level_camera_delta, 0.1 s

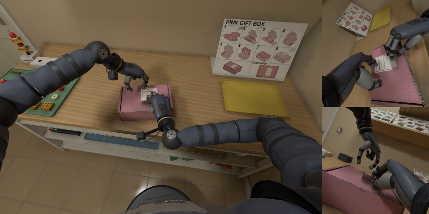R -48 500 395, -35 64 69, -4 -74 67, 0, tips 14 43 124, 23 54 125, 5 53 125, -10 43 56, -22 42 51. L -108 472 454, -1 100 0, -92 -1 -40, 44, tips 15 -18 124, 24 -76 125, 6 -76 125, -10 -40 66, -21 -39 60. Base. Head -8 54. Camera 602, 0 81 59, 100 0 0

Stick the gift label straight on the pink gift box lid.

R500500500t500512495i498492497m500491495r500500500l500500500 L521522490499500502501i500500501m500500500r500501500l500500500 B500500500
